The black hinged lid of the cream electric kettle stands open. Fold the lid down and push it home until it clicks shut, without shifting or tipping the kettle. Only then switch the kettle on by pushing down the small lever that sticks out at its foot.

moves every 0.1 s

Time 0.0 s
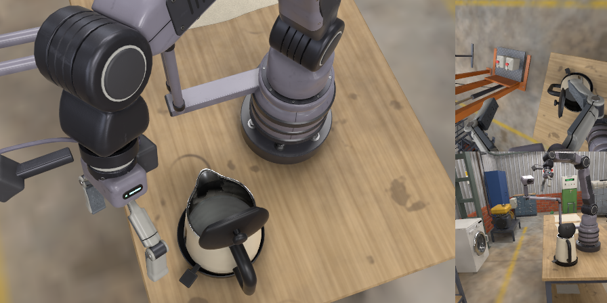C568 R475613277496590456433531568092

R500500500500500500460
R507503498501501503460
R518509496503503508460
R527516496504503513460
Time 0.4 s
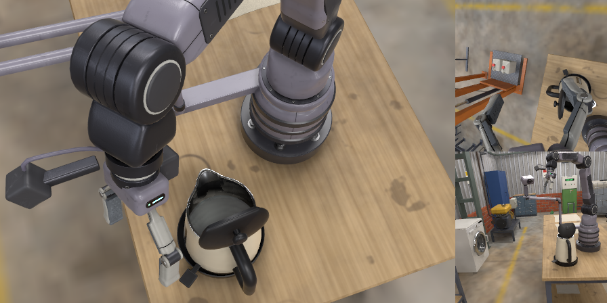C568 R480615276489590458433524570075

R530522497504502516460
R528527500504498517460
R525529503504495517460
R521531505505492516460
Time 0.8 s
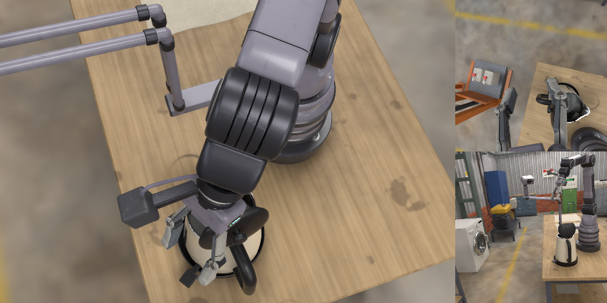C568 R491626276468587462427503568039

R518532506506490515460
R516533507506489513466
R515533507506488512500
R515534507507488511500
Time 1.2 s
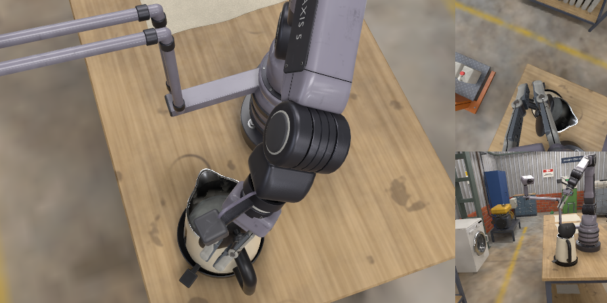C568 R497638279459584463419485557007

R514534507508487511500
R514534506508487510500
R514535506509486509500
R514535506509486509500
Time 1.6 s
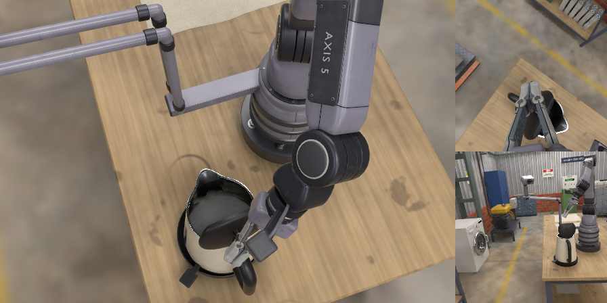C568 R503654281453581465413465535000

R514535505510487508500
R513535505510487507500
R512534505510488507500
R510529505509489506500
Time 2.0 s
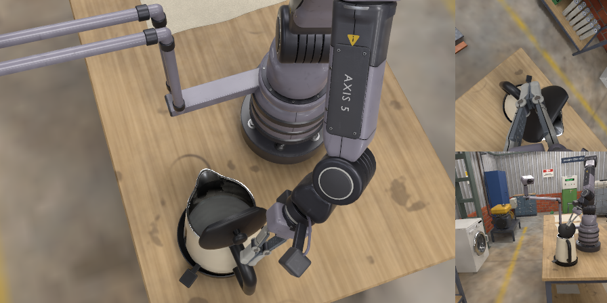C568 R509669283450580467413452514000

R508523503507491504500
R505515502505494502500
R503507501
hold
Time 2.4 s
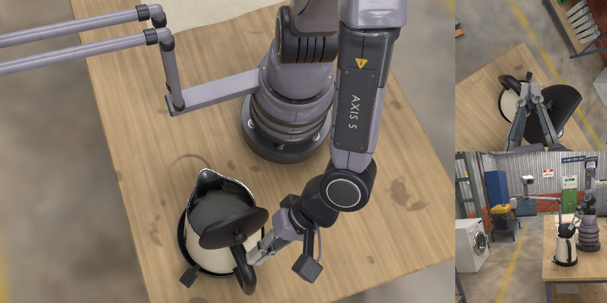C568 R511674284450581469414449505000

hold
R499500501
R494503509502501501500
R489505518504502501500
R486502525504503501500
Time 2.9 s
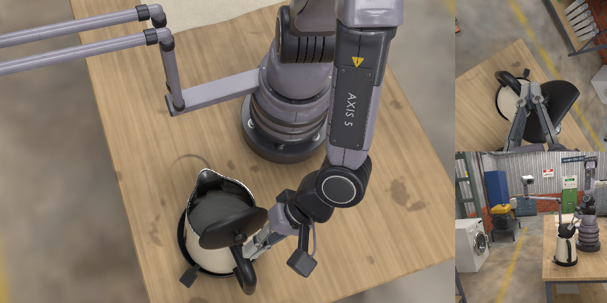C568 R509675287449581471414448505000

R485499528503503501500
R483501532504504502500
R481505534506505502500
R483512532509504501500
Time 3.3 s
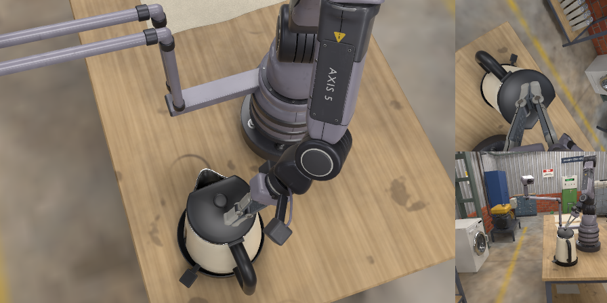C568 R501676301446582479416446506000

R486518528511503500500
R490521522511502500500
R494519515509502500500
R497515508506501500500
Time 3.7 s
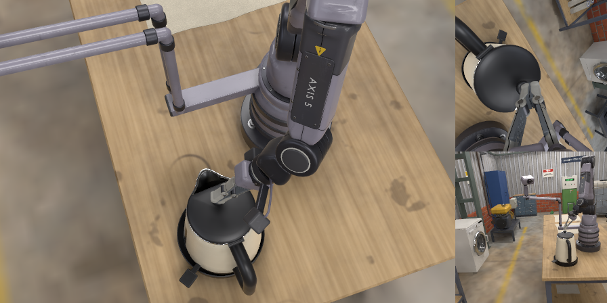C568 R497684310445584493416445501000

R499511503
hold
R500502500
hold
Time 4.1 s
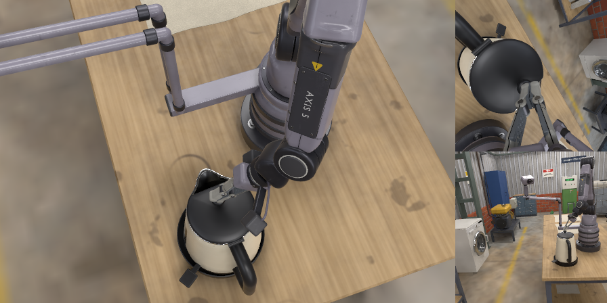C568 R496686311445584495416445500000

hold
R496493497497496497500
R491487493494492494500
R483487486492489493500
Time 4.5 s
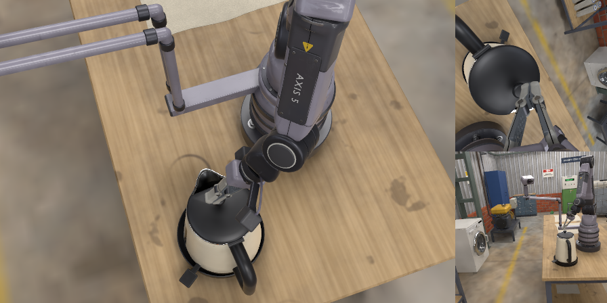C568 R494683309451586487414450497000

R476493480490488493500
R472500476490487492500
R471506474491486491500
R472512475493486490500
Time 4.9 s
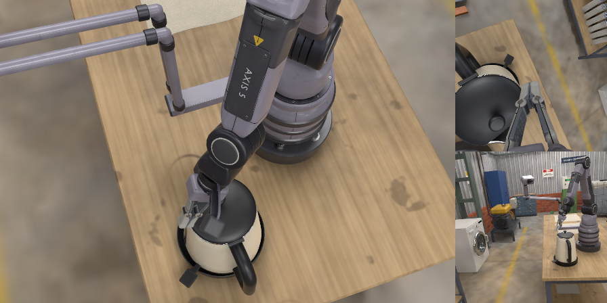C568 R482684299465588468410459485000

R474518476494487488500
R478523479496488487500
R482527481498488487500
R487531484500488486500
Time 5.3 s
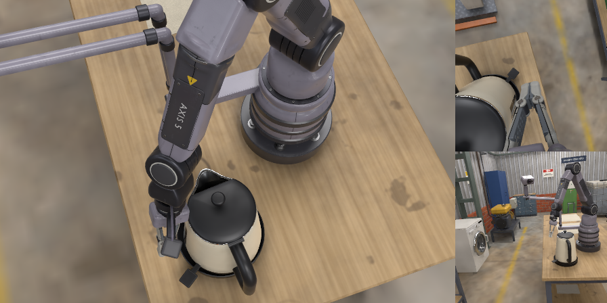C568 R474694290489591460408475470000

R491535486501488486500
R497539488502488486500
R502542490503489486500
R508544493504489486500
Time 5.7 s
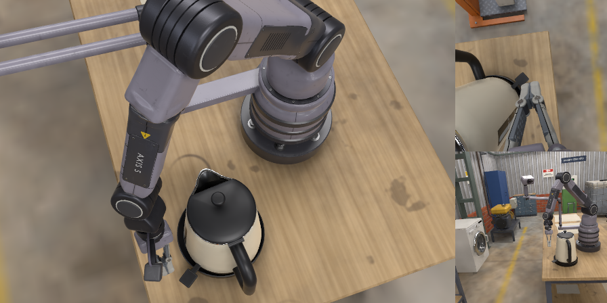C568 R473711285514592464411496455000

R512545496504489486500
R513544500504490487500
R513542502504491489500
R511535503503493492500
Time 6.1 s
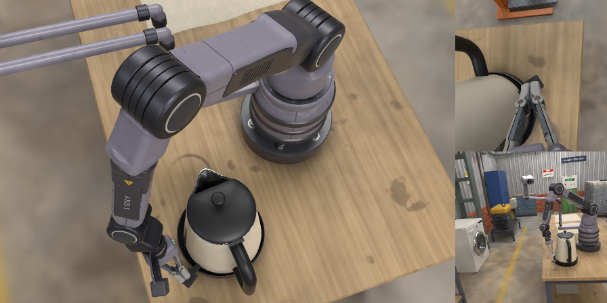C568 R478729285535590473419514443000

R508526503501495494500
R504514502
R501505501
hold
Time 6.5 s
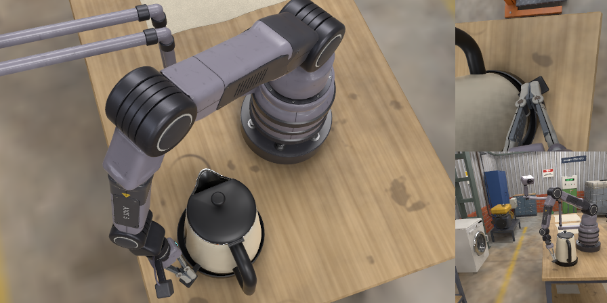C568 R480734286539588474422517440000

hold
R500500500
R500502500
R500505499501500500500
R500506499
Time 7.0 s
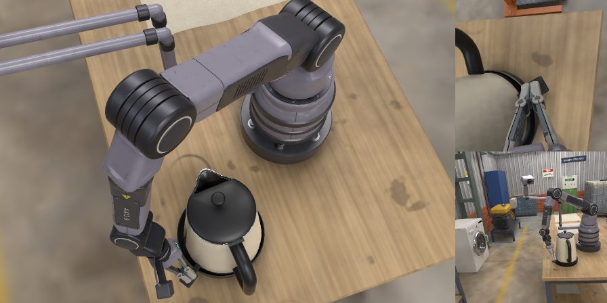C568 R480735286539589475422517440000

R500506499
R500506500
R500506500
R500506500
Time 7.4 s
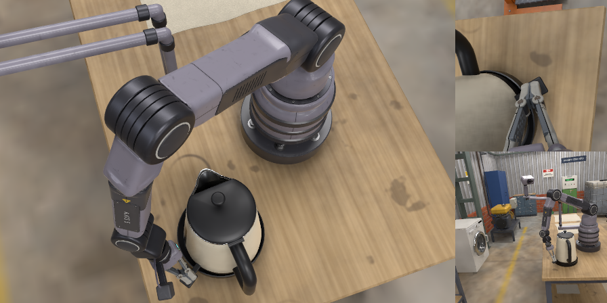C568 R480738286539589475422518441000

R500506499
R500504499
R500500500
hold
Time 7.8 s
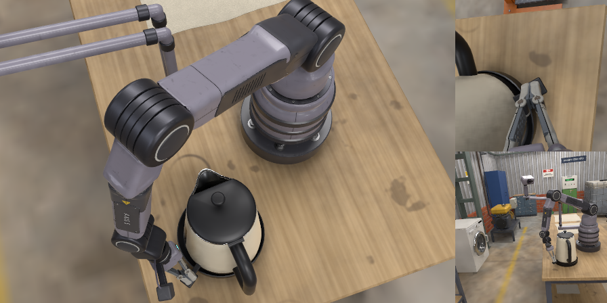C568 R480739286539589475422518441000

hold
R500500500
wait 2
R497485497499501501540
R494469494498502501540
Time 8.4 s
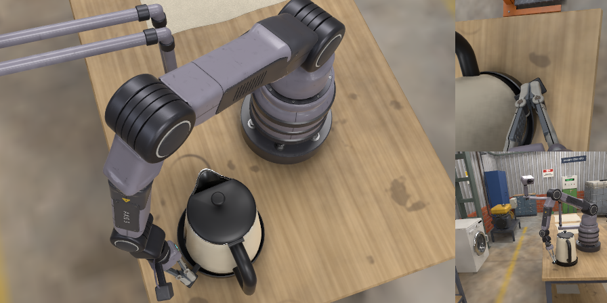C568 R479734285538589474421516441001

R490457490497503502540
R487454487497503503540
R485452486496503505540
R485452486496503505540
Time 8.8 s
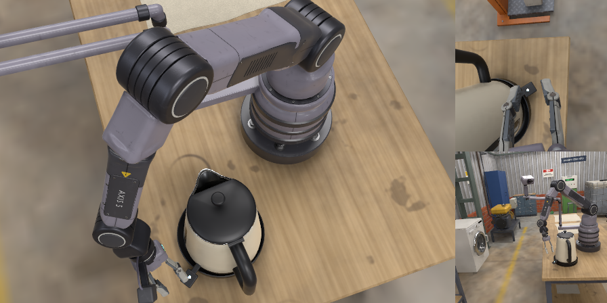C568 R475718280533589469418510444029

R487454488496503505540
R488458489496503505540
R490464492496502504540
R492471494497501503536
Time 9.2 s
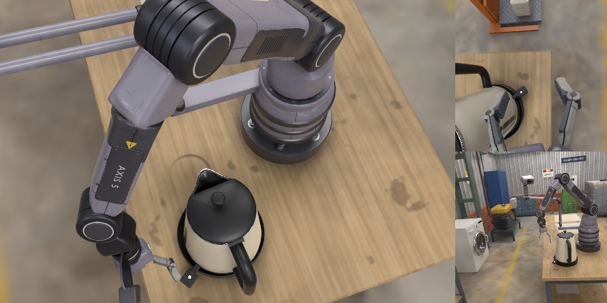C568 R470700276526589462416502446065

R495483497499501502500
hold
hold
R500500500
